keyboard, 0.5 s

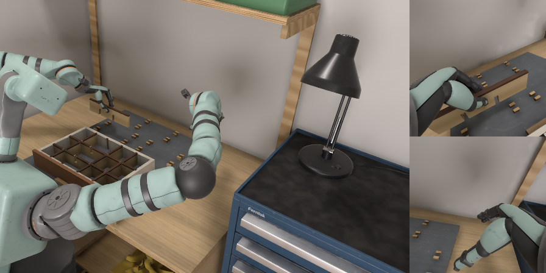R 48 615 1080, -35 83 43, 77 0 63, 81, tips 13 -11 103, 18 88 105, 3 90 106. L -308 693 1275, 41 87 -27, -55 0 -83, 3, tips 13 -32 105, 17 -47 106, 3 -48 105. Base. Camera 839, 4 52 85, 100 -8 0

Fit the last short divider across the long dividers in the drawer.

L> a7 r2 s34 i1 q14 x3
